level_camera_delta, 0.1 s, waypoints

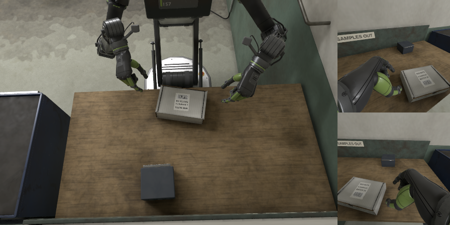R -132 780 461, 55 80 -22, -26 -9 -96, 32, tips 15 14 124, 15 79 125, 6 43 74, -10 40 66, -21 39 59. L 180 777 406, -62 78 1, 10 7 99, 29, tips 16 -15 124, 15 -76 125, 6 -43 74, -10 -40 66, -21 -39 59. Base. Camera 1774, -3 92 39, 100 4 0

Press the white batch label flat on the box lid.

R501500499500500501499t500500500i500500500m500500500r500500500l499500499 L508500502497499498503t500501500i500497500m500500501r500500501l500500501 B500500500
